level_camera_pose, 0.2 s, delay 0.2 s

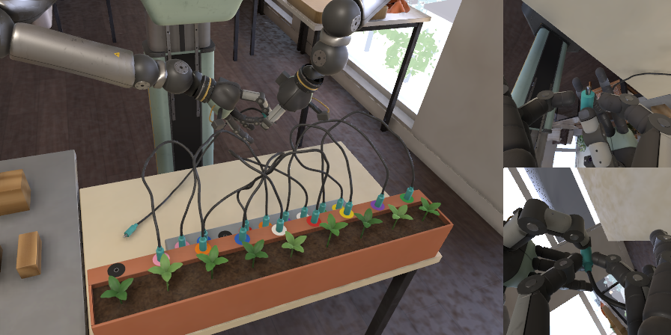R 67 531 836, 90 43 7, -44 87 22, 7, tips 0 -13 144, 23 78 145, 0 11 146, -23 77 145. L 81 545 833, -44 87 24, -48 0 -88, 25, tips 0 22 129, 23 -97 134, 0 -20 131, -23 -98 134. Base. Camera 711, 4 64 77, 100 -7 0
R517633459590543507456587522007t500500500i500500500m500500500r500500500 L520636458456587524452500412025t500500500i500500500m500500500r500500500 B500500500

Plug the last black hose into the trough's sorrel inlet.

R517633459590543507456587522000t500528484m500458470r500501500 L522635458456587524452500412024t500500501i500494495r500496496
